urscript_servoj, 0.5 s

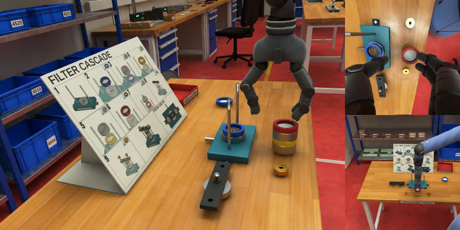R joints 114 22 -116 108 -68 16 25, 714 -34 957, 0 0 -100, -86 51 0, 71, tips 0 -47 176, 15 46 178, -15 46 178. Torso joints 656. Base. Camera 1040 574 1254, -11 -90 -41, -98 16 -9
servoj([1.9850, 0.3793, -2.0239, 1.8884, -1.1796, 0.2719, 0.4368])
rq_move(136)
set_thumb([0.000, -0.047, 0.176])
set_index([0.015, 0.046, 0.178])
set_middle([-0.015, 0.046, 0.178])
set_torso([0.656])
set_base([0.000, 0.000, 0.0000])

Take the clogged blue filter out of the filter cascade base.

servoj([1.9720, 0.3924, -2.0821, 1.7140, -1.1789, 0.3131, 0.2500])
rq_move(135)
set_middle([-0.015, 0.047, 0.178])
set_base([0.000, 0.000, 0.0001])
